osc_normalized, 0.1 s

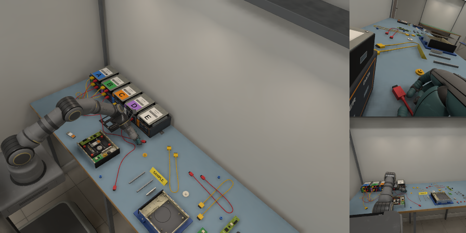R 595 -139 0, 43 -23 -88, -40 -92 4, 9, tips 15 24 91, 15 55 91, 6 36 62. Base. Camera -29 -872 1203, 54 44 -72, 71 -70 10

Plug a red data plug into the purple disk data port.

[-0.002, 0.000, -0.003, 0.000, 0.000, 0.000, 0.77, 0.000, 0.000, 0.000, 0.000, 0.000, 0.000, 0.000, 0.000, 0.000, 0.000, 0.000, 0.000]
